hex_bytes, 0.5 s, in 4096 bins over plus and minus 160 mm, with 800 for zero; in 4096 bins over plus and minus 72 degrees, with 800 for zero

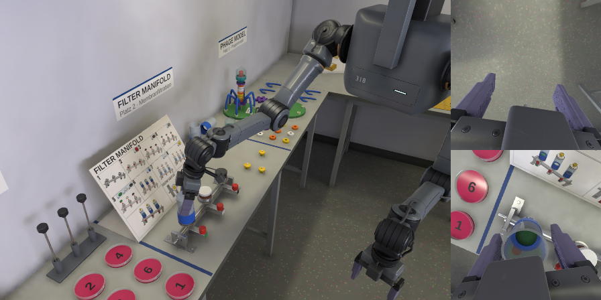R -136 753 811, -28 96 -3, -14 0 99, 77. L 411 843 564, 0 100 0, -65 0 76, 94. Base. Camera 904, 0 56 83, 100 0 0

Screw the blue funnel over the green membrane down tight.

80B7FD76588B64B43E2E4800800800800800800000800800800
